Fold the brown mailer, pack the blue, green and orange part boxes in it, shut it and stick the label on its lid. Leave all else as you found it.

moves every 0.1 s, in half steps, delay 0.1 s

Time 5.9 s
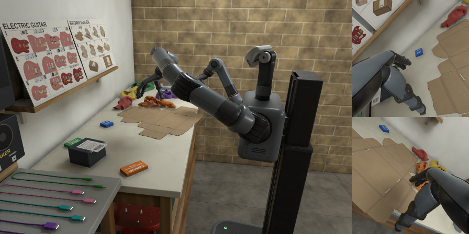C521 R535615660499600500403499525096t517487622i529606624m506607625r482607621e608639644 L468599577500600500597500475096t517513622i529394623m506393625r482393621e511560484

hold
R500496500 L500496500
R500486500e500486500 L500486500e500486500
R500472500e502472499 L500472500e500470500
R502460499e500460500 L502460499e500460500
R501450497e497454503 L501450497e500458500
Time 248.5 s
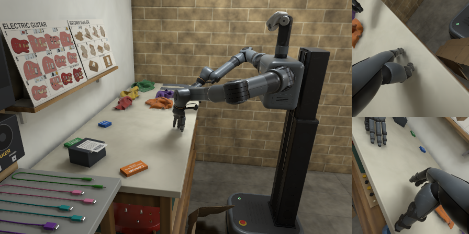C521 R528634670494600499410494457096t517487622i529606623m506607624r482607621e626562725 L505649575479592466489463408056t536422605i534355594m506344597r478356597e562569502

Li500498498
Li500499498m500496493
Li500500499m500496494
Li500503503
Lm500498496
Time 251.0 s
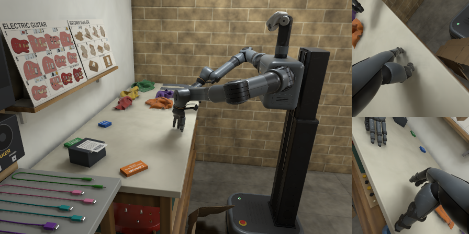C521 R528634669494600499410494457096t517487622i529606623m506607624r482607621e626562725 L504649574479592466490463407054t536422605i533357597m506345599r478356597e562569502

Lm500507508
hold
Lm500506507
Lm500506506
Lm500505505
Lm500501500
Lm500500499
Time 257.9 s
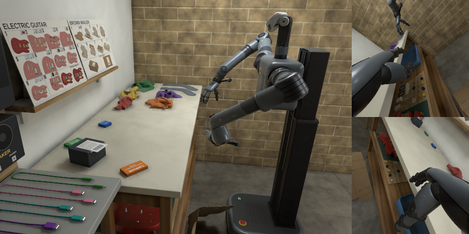C521 R563640699498600499418498442096t517487622i529606624m506607624r482607621e650536718 L550658545485593533499534406054t536422605i533357596m506347602r478356597e605560473

R512508509500498500500 L507522489508498499500e519534493
R512508510500498500500 L507522491508498499500e515534495
R520516520498494501500 L513540483516498498500e525558493
R532528531497492503500 L521566471526496497500e537596497
R538534535497490503500 L527582463533494497500e545618507
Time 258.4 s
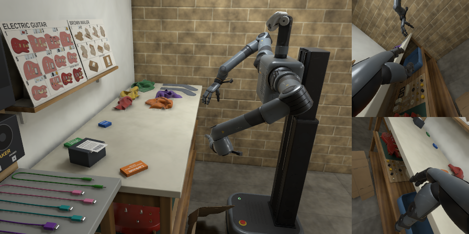C521 R568644704498600498421497439096t517487622i529606624m506607624r482607621e651537718 L553667541486588545502546411054t536422605i533357596m506347602r478356597e612576472

R539536539499490503500 L529586462533496499500e550632522
R539536539499490503500 L529586462533496499500e551638541
R539536539496490501500 L528586465533494497500e538630559
R527526528 L522562477522496496500e518588549
R510512511500498500500 L509526495
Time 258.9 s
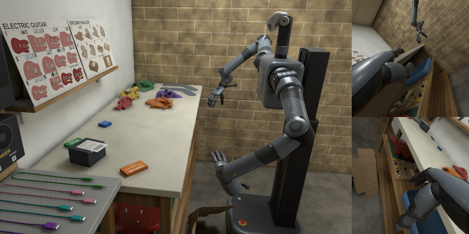C521 R578654714495600495426493433096t517487622i529606624m506607624r482607621e650541720 L561689532485570570508571430054t536422605i533357596m506347602r478356597e623609483

hold
L498500501
hold
hold
Lt494525514i496534524m500548525r505547524
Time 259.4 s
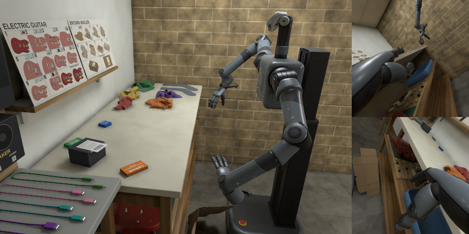C521 R579654714495600496427493432096t517487622i529606624m506607624r482607621e650541720 L561691531485569571508572431054t536422605i533357596m506347602r478356597e623609483

Lt484559520i495549528m500564523r506556524
Lt484567517i496539521m500545515r504542516
Lt486557507i499513506m500515500r501509502
Lt493535500i500496501m500493499r499491500
Lt496526497i501494500m500491500r499488500
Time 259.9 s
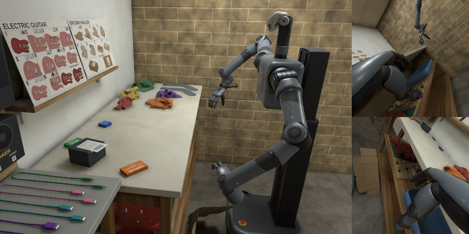C521 R579654715495600496427493432096t517487622i529606624m506607624r482607621e650541720 L561691532485569570508572431081t519497625i529397623m506400625r483402621e623609483

hold
Lt499510498i500499500
Lr500498500
hold
hold
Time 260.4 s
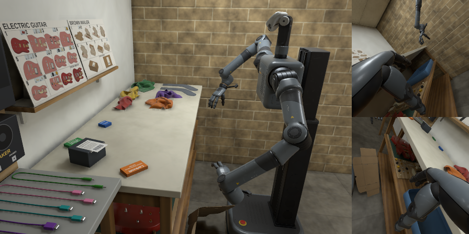C521 R579654715495600496427493432096t517487622i529606624m506607624r482607621e650541720 L561691532485569570508572431096t517513622i529394623m506393625r482393621e622609483

R500506500 L500506500
R500516500e500518500 L500516500e500518500
R500528500e504532499 L500528500e502530499
R500538500e502540499 L500538500e502538499
R500546500e496544501 L500546500e499544503
R500552500e492548503 L500552500e498550505
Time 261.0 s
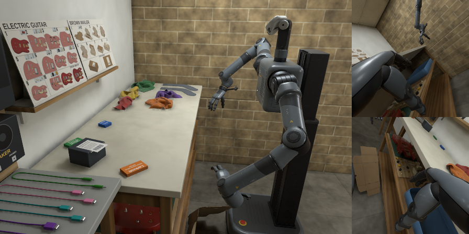C521 R579662715495600496427493432096t517487622i529606624m506607624r482607621e650550720 L561698532485569571508572431096t517513622i529394623m506393625r482393621e622618484

R500550500e494546502 L500550500e497548503
R500544500e500544500 L500544500e500542500
R500538500e502542499 L500540500e502540499
R502538499e502540499 L499540498e500540500
R502542499e500540500 L500540500e500540500
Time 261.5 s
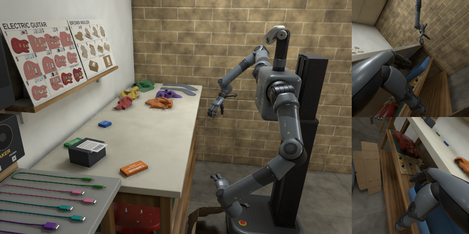C521 R579675715495600496427493432096t517487622i529606624m506607624r482607621e649562720 L561711532485569571508572431096t517513622i529394623m506393625r482393621e622630484

R500542500e498542501 L500540500e500540500
R498538501e502540499 L500538500e502538499
R500536500e502540499 L500538500e500538500
R500536500e500538500 L500538500e500538500
R500540500e498538501 L500540500e500540500
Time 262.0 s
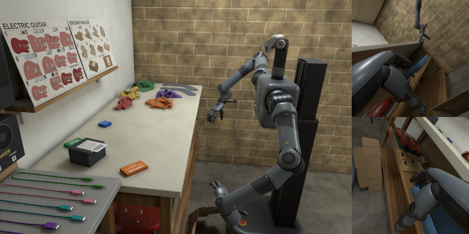C521 R579686715495600495427493432096t517487622i529606624m506607624r482607621e649573720 L561722531485569571508572431096t517513622i529394623m506393625r482393621e622641484

R500540500e500540500 L500538500e500540500
R500536500e502538499 L500536500e501536497
R500536500e502538499 L500538500e499538498
R502536499e504538499 L500536500e501536497
R500526500e508534497 L500526500e504530494
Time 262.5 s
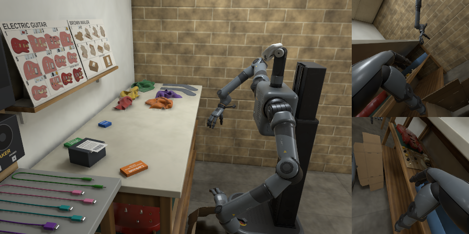C521 R579697715495600496427493433096t517487622i529606624m506607624r482607621e650584720 L561733532485569571508572431096t517513622i529394623m506393625r482393621e622652484

R500514500e506520498 L500514500e504518494
L500504500
hold
hold
hold
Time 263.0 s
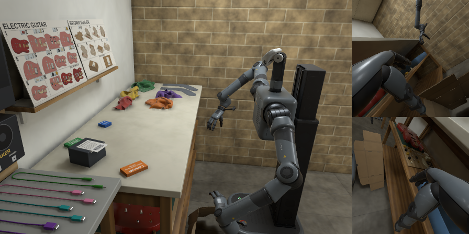C521 R579699715495600496427493432096t517487622i529606624m506607624r482607621e650586720 L561736532485569570508572431096t517513622i529394623m506393625r482393621e623654483

hold
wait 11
L497520520t500494502i500503501m500504500r500504500e502526518
L492542543t500489502i499509502m500509500r501510500e503552539
L490550550t500487501i499511501m500511499r501512500e498554547
L490546548500498500500t500488500i499512500m500511500r501512500
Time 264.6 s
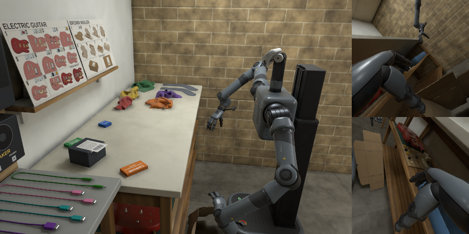C521 R579699715495600496427493432096t517487622i529606624m506607624r482607621e650586720 L560742538486569571508572431089t517505624i528400625m506399625r483400621e623663490

L490542544t500490500i499510500m500512500r501512500
L491540539t500488500i499511500m500512500r501512500
L492536537t500494500i499510500m500511500r501506500
L493532532t500496500i500503500m500505500r500505500
L494530530t500501500m500501500r500503500
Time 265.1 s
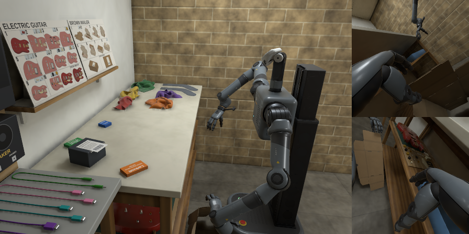C521 R579699715495600496427493432096t517487622i529606624m506607624r482607621e650586720 L558753549485569571508572431057t517490624i527417625m506417625r484415621e617671500

L494526530t500491500i500504500m500502500
L496516518t500499500i500502500
L499506504t500493500i500503500m500503500r500501500
Lt500502500m500501500
hold
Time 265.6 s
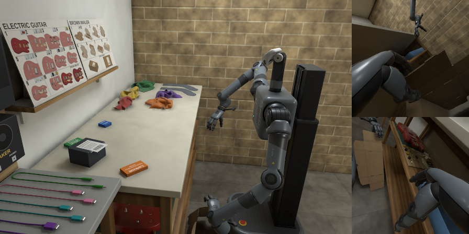C521 R579699715495600496427493432096t517487622i529606624m506607624r482607621e650586720 L557758554485569571508572431049t517485624i527419625m506420625r484419621e615673503

Lm500499500
hold
hold
L502498499
hold
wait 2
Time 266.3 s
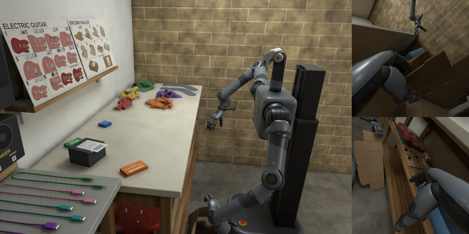C521 R579699715495600496427493432096t517487622i529606624m506607624r482607621e650586720 L557757554485569571508572431052t517488624i527419625m506419625r484419621e615673503

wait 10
Lt500496500i500505500m500505500r500504500
Lt500495500r500505500
Li500505500m500505500r500505500
Lt500496500i499506500m500505500r500505500
Lt500496500i499506500m500505500r500505500
Lt500496500i499506500m500505500r500505500
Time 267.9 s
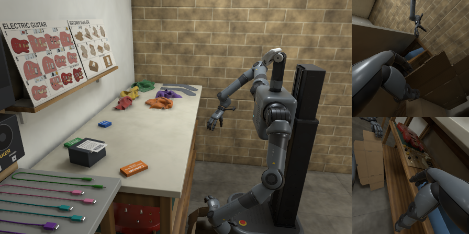C521 R579699715495600496427493432096t517487622i529606624m506607624r482607621e650586720 L557757554485569571508572431038t517482624i526428625m506427625r485426621e615673503

Lt500496500i499507500m500505500r500505500
Lt500495500i499507500m500505500r500505500
Lt500495500i499507500m500505500r500505500
Lt500495500i499507500m500505500r500505500
Lt500495500i499507500m500505500r500505500
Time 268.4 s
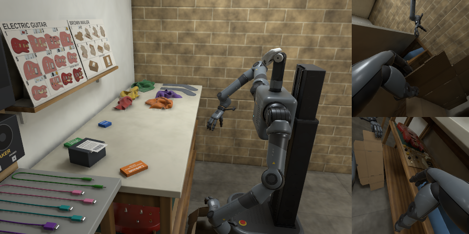C521 R579699715495600496427493432096t517487622i529606624m506607624r482607621e650586720 L557757554485569571508572431022t517475624i525438625m506434625r486434621e615673503

Lt500495500i499507500m500505500r500505500
Lt500494500i499508499m500505500r500505500
Lt500494500i499507499m500505500r500505500
Lt500494500m500505500r500505500
Lt500494500m500505500r500505500
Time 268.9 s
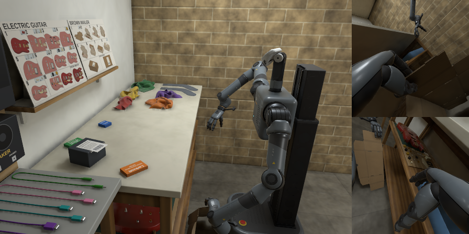C521 R579699715495600496427493432096t517487622i529606624m506607624r482607621e650586720 L557757554485569571508572431006t517467624i524448625m506442625r486441621e615673503

Lt500494500i500501500m500506500r500505500
Lt500499500m500506500r500505500
Lt501491497i499506498m500502499r501508500
Lt502481492i499513494m500503497
Lt504471487i499517492m500505496r501506498
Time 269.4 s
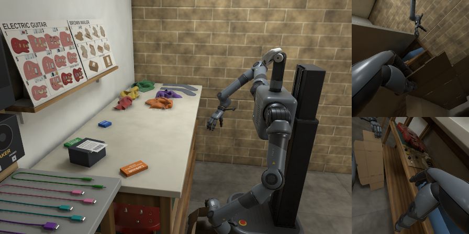C521 R579699715495600496427493432096t517487622i529606624m506607624r482607621e650586720 L557757554485569571508572431000t517464624i524449625m506447624r487449622e615673503

Lr500506497
Lt504472487i499517492r501507497
Lr500506497
hold
Lt504473488
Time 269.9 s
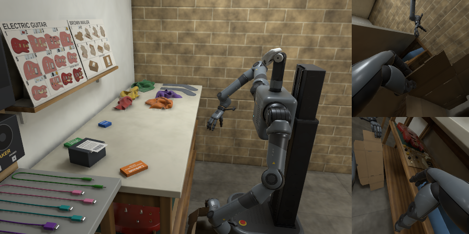C521 R579699715495600496427493432096t517487622i529606624m506607624r482607621e650586720 L557757554485569571508572431000t517462623i524449625m506448623r487449622e615673503

hold
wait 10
Li498518492m500503499
L500496500
L500480500
L500470500
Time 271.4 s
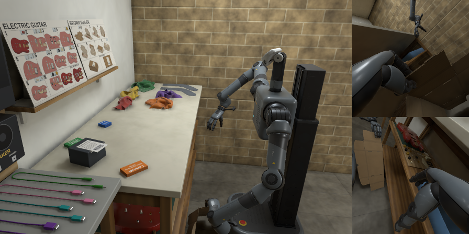C521 R579699715495600496427493432096t517487622i529606624m506607624r482607621e650586720 L557756554485569571508572431000t517462623i524449625m506448624r487449621e617672502

L500478500
Le499494492
hold
Li498519491
L500500500
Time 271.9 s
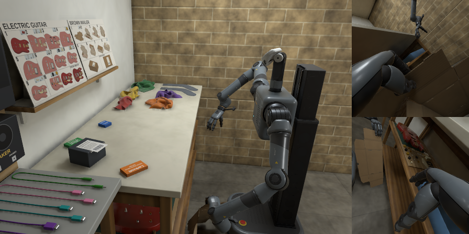C521 R579699715495600496427493432096t517487622i529606624m506607624r482607621e650586720 L557753554485569571508572431000t517462623i524449625m506448624r487450621e618670499

hold
B493500500
B479500500
B464500500
B453500500
B447500500
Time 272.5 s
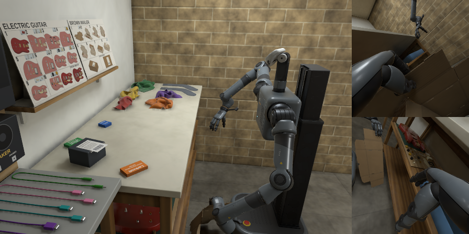C521 R590699713495600496427494432096t517487622i529606624m506607624r482607621e664586718 L568753553485569571508572431000t517462623i524449625m506448624r487450621e632671498

B447500500
B452500500
B461500500
B475500500
hold
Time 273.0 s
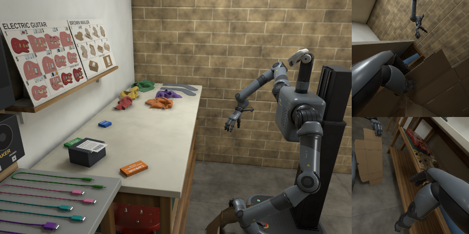C521 R616699710495600496427493432096t517487622i529606624m506607624r482607621e687586715 L594753549485569571508572431000t517462623i524449625m506448624r487450621e655671495

Li498520490m500502499
hold
hold
hold
hold
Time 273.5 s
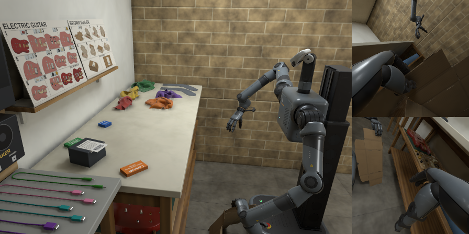C521 R616699710495600496427493432096t517487622i529606624m506607624r482607621e687586715 L594753549485569571508572431000t517462623i524449625m506448624r487450621e655671495

hold
hold
hold
hold
hold
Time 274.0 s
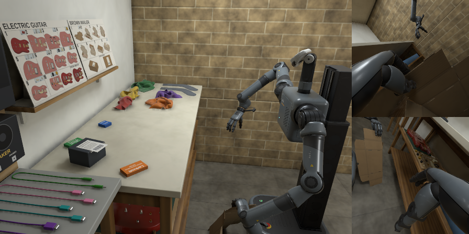C521 R616699710495600496427493432096t517487622i529606624m506607624r482607621e687586715 L594753549485569571508572431000t517462623i524449625m506448624r487450621e655671495

hold
hold
hold
hold
Lt505473488m500501500r500506497
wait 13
Li498521490
hold
hold
hold
L490470497490502497500
L480438497483504493500
L480426499480506492500
L481428500480506492500e497440444
L480428499481504494500e488436449
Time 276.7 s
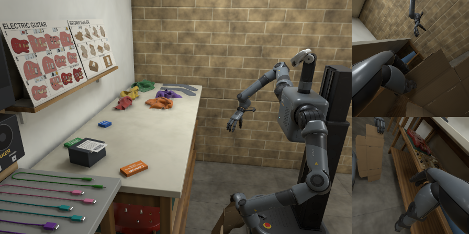C521 R616699710495600496427493432096t517487622i529606624m506607624r482607621e687586715 L590741549491578561509562422000t517462623i524449625m506448624r487450621e657659482

L482428498483504495500e486436456
L487428498486506497500t504474489i498522489
L487428498487506498500
L486426497487506498500
L488428496489508500500
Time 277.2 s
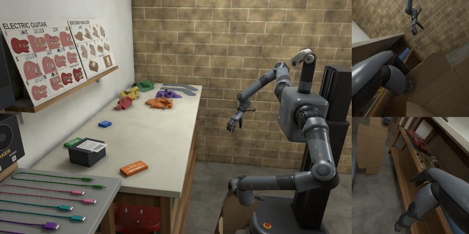C521 R616699710495600496427493432096t517487622i529606624m506607624r482607621e687586715 L586721547496588548507548413000t517462623i524449625m506448624r487450621e653642472

L490428497489508500500e482440481
L490428497489508500500e483438483
L488428496489506500500e485440486
L488428496489506500500e486444490
L490430497489508500500e487442492
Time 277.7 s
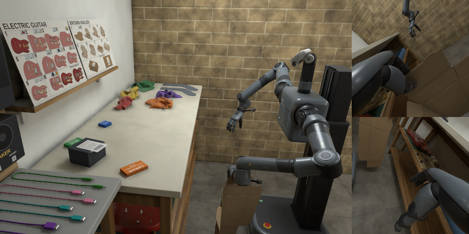C521 R616699710495600496427493432096t517487622i529606624m506607624r482607621e687586715 L583701546499592538501538408000t517462623i524449625m506448624r487450621e649625468

L490430497487508500500
L488428496487506500500
L490434497489506500500
L495460498
L497486499
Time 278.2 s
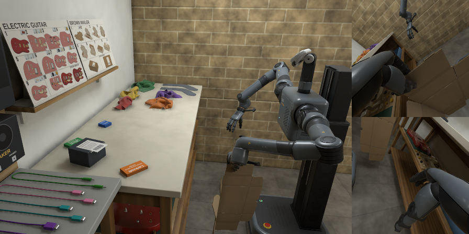C521 R616699710495600496427493432096t517487622i529606624m506607624r482607621e687586715 L580683545501596528495528404000t517462623i524449625m506448624r487450621e646612467

Lm500499500r500505498
hold
hold
Lm500506496
hold
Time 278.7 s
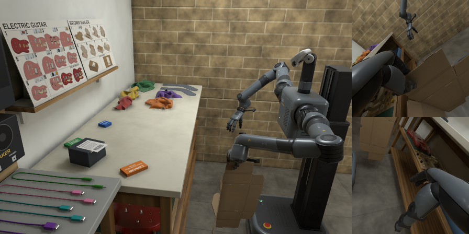C521 R616699710495600496427493432096t517487622i529606624m506607624r482607621e687586715 L580682545501596528495528404000t517462623i524449625m506447624r487450621e646612467

hold
Lm500503499
hold
R500498500 L500498500
R500494500e500494500 L500494500e498492501
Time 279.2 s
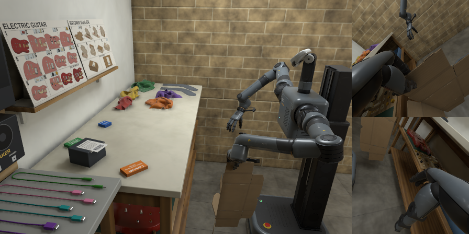C521 R616699710495600496427493432096t517487622i529606624m506607624r482607621e687586715 L580682545501596528495528404000t517463623i524449625m506449623r487451621e646612467

R500486500e500486500 L500486500e498484501
R500480500e500480500 L500478500e500478500
R500474500e500474500 L502474499e500474500
R500468500e498468501 L502468499e500468500
R502462499e500462500 L500462500e498462501
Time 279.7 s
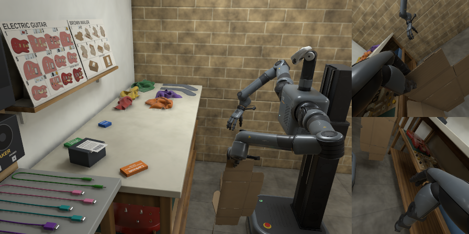C521 R616694710495600496427493432096t517487622i529606624m506607624r482607621e687580715 L580677545501596528495528404000t517463623i524449625m506449623r487451621e646606467

R500456500e502458499 L500456500e498458501
R500452500e504456499 L500450500e500454500
R500450500e506454498 L502448499e500452500
R500454500e502456499 L500454500e500454500
R500456500e500456500 L500456500e498458501
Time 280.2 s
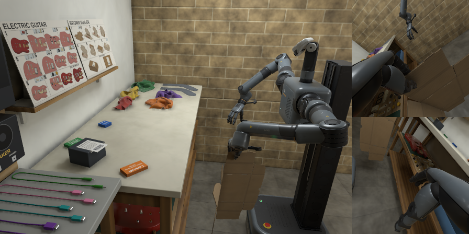C521 R616681710495600496427493433096t517487622i529606624m506607624r482607621e688567715 L580664545501596528495528404000t517463623i524449625m506449623r487451621e646593467

R500456500e500456500 L500456500e500456500
R500456500e500456500 L500456500e498456501
R502458499e498458501 L500458500e498458501
R500460500e498458501 L500458500e500458500
R500458500e500458500 L500456500e500458500
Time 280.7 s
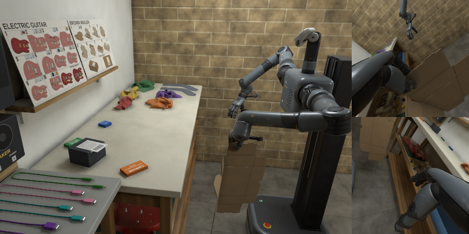C521 R616669710495600496427493432096t517487622i529606624m506607624r482607621e688555715 L580652545501596528495528404000t517463623i524449625m506449623r487451621e646581467

R500456500e502458499 L500454500e500456500
R500458500e500458500 L502458499e500458500
R500458500e500458500 L502458499e500458500
R500460500e498458501 L500458500e498460501
R502458499e500458500 L500456500e498458501
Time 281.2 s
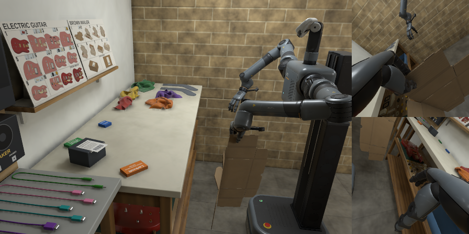C521 R616657710495600496427493432096t517487622i529606624m506607624r482607621e688543715 L580640545501596528495528404000t517463623i524449625m506449623r487451621e646569467

R500458500e500458500 L500458500t503474489i498523488e498458501
R500460500e498460501 L500460500e498460501
R500458500e500460500 L500458500e498460501
R500458500e500460500 L500458500e500460500
R500460500e498460501 L500460500e500460500
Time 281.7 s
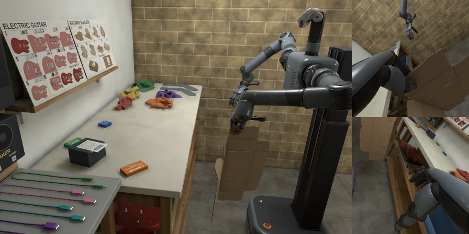C521 R616645710495600496427493432096t517487622i529606624m506607624r482607621e689532715 L580628545501596528495528404000t517463624i524449625m506449623r487451621e646558467

R500460500e500460500 L502458499e498458501
R500460500e500460500 L500458500e500460500
R500460500e500460500 L500462500e498462501
R500462500e498462501 L500464500e498462501
R500460500e500462500 L500460500e500460500
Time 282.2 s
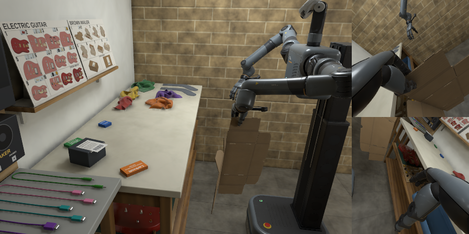C521 R616634710495600496427493432096t517487622i529606624m506607624r482607621e688521715 L580618545501596528495528404000t517463624i524449625m506449623r487451621e646547467

R500462500e500462500 L500460500e500462500
R500460500e500462500 L502460499e500462500
R500462500e498462501 L502462499e500462500
R500462500e498462501 L500462500e498462501
R500464500e500462500 L500462500e498462501
